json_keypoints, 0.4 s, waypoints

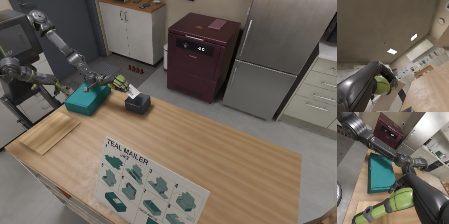R 470 -98 1041, -1 0 -100, 42 91 -1, 68, tips 72 -30 100, 22 57 125, 5 50 122, -12 50 118, -27 89 109. L 774 106 1031, 88 8 -47, -46 -5 -88, 0, tips 15 -43 124, 20 -55 125, 5 -53 125, -12 -50 121, -28 -51 110. Base. Camera 1353 -508 1702, -32 63 -71, 88 47 3
{"right": {"points": [471.8, -98.0, 1160.8, 451.6, -138.3, 1041.1, 488.9, -58.0, 1040.5], "thumb": [71.6, -30.0, 99.5], "index": [22.0, 56.6, 125.4], "middle": [4.7, 50.4, 121.8], "ring": [-11.6, 50.2, 118.5], "little": [-27.4, 89.4, 109.0]}, "left": {"points": [668.3, 97.2, 1086.8, 769.3, 105.9, 1021.8, 778.6, 106.9, 1039.5], "thumb": [15.5, -43.3, 123.9], "index": [20.4, -54.7, 125.2], "middle": [4.6, -52.9, 124.9], "ring": [-12.3, -49.6, 121.3], "little": [-27.7, -51.3, 109.7]}, "base": [0.0, 0.0, 0.000]}

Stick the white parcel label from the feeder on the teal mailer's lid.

{"right": {"points": [504.8, -72.9, 1164.7, 488.3, -116.6, 1048.6, 507.1, -48.7, 1042.0], "thumb": [14.6, -1.0, 124.5], "index": [21.0, 64.6, 125.4], "middle": [3.7, 64.4, 125.8], "ring": [-12.6, 65.2, 121.5], "little": [-27.4, 76.4, 109.6]}, "left": {"points": [621.0, 113.4, 1085.1, 721.4, 99.9, 1020.0, 730.7, 98.8, 1037.7], "thumb": [16.5, -58.2, 117.8], "index": [20.0, -44.7, 121.3], "middle": [4.8, -49.9, 123.6], "ring": [-12.2, -48.1, 120.6], "little": [-27.7, -51.8, 109.6]}, "base": [0.1, -0.1, 0.000]}
